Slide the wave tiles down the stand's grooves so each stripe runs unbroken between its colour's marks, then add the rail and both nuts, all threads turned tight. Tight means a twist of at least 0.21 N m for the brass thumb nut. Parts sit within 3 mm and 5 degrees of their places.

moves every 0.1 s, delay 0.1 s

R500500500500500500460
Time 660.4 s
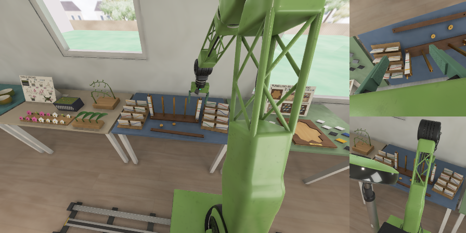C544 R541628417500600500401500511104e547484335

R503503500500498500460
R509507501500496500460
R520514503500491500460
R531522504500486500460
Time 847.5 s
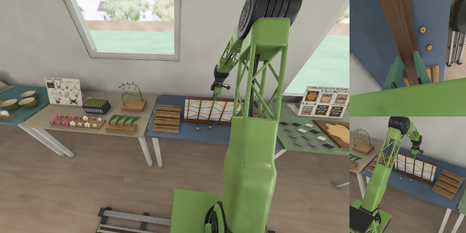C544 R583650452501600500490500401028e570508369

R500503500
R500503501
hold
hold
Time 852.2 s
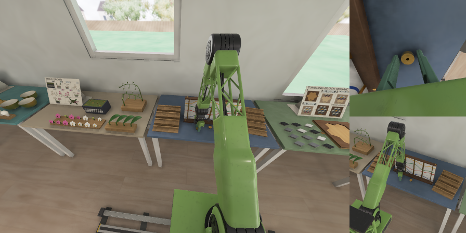C544 R554714425500600500525500403043e553539397

R500500500500500500477
hold
hold
hold
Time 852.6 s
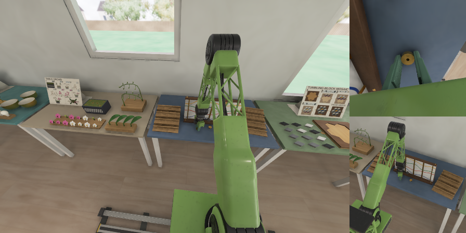C544 R554714425500600500525500403029e553539397

hold
hold
R500493500
R500485500500499500500
R500474501500496500500
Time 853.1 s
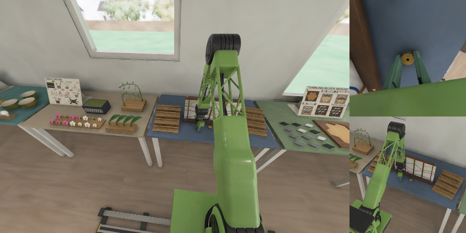C544 R554714425500600500525500403029e553538396

R499466502500492500500
R496456504500489501500
R494449507500487501500
R492445510500486500500
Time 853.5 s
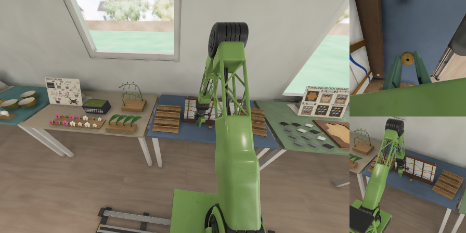C544 R553699426500600500535500406029e553527388

R491445511500486500500
R490446512500486500500
R489447514500486500500
R488447514500485500500
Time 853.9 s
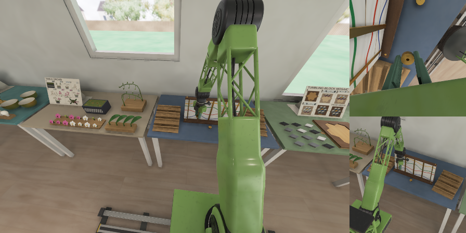C544 R549675430500600500554500416029e550511373

R488448515500485500500
R487449517500484500500
R485450519500483500500
R484454521500482500500
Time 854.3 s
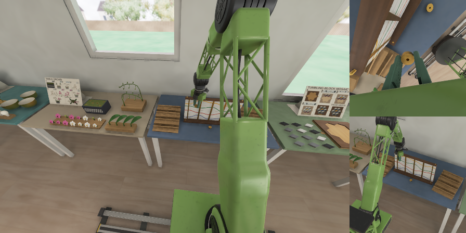C544 R544652437500600500572500430029e548501362

R483459522500481500500
R482468523500481500500
R481475523500481500500
R482485522500482500500
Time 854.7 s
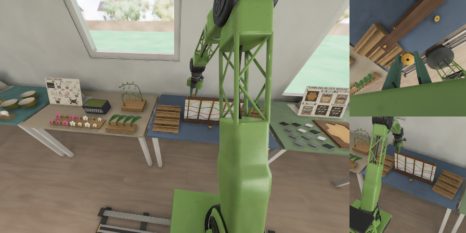C544 R536635446500600500588500453029e544498357

R484495521500482500500
R486504519500481500500
R488509515500482501500
R492513510500489501500
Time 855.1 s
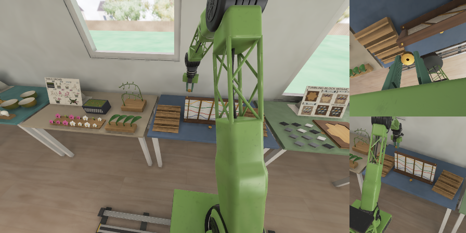C544 R529631455501600500598499480029e540502361

R496515505500496500500
R499509502
hold
R500500500
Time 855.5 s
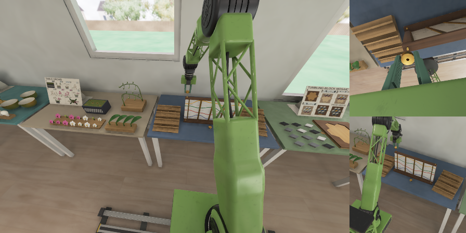C544 R527636458500600500600500490029e539505365

hold
hold
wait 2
R500502500
R500504500
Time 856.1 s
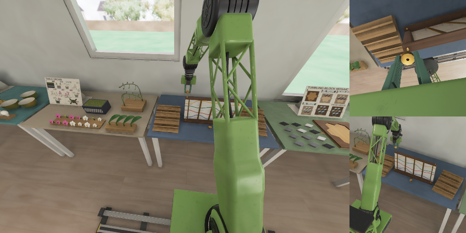C544 R527636458500600500599500490029e539505366

R500506500
R500506500
R500505500
R500505500
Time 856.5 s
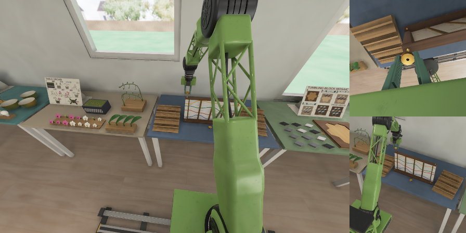C544 R527639458500600500599500490029e539506367

R500505500
R500505500
R500505500
R500505500
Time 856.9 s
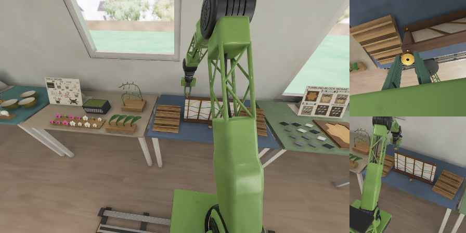C544 R527641458500600500599500490029e538507368

R500505500
R500505500
R500505500
R500505500
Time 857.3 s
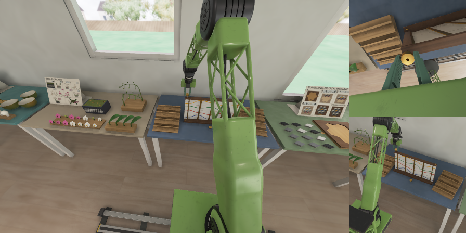C544 R527643458500600500599500490029e538508369

R500504500
R500505500
R500505500
R500505500500503500500
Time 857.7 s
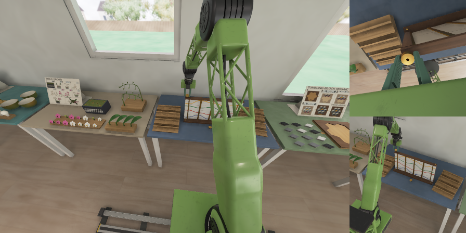C544 R527645458500600500599500490029e538509370

R500503500500517500500
R500501500500533500500
R500501500500540500500
R500501500500541500500
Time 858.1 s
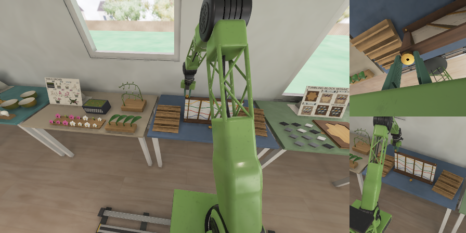C544 R527647458500600500594500465029e538509370

R500501500500541500500
R500501500500542500500
R500501500500542500500
R500501500500541500500
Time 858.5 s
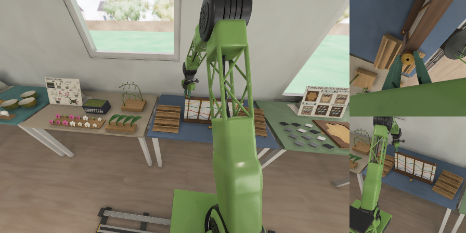C544 R527647458500600500556500417029e538509370

R500501500500541500500
R500501500500542500500
R500501500500542500500
R500501500500541500500
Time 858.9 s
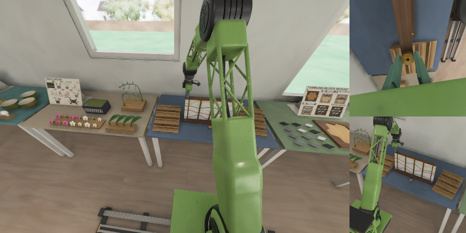C544 R527647458500600500497500400029e538509370

R500501500500541500500
R500501500500542500500
R500501500500542500500
R500501500500541500500
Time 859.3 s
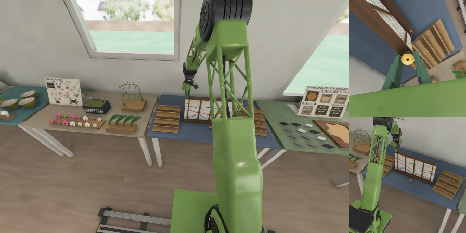C544 R527647458500600500439500421029e538509370

R500501500500541500500
R500501500500542500500
R500501500499542500500
R500501500499541500500
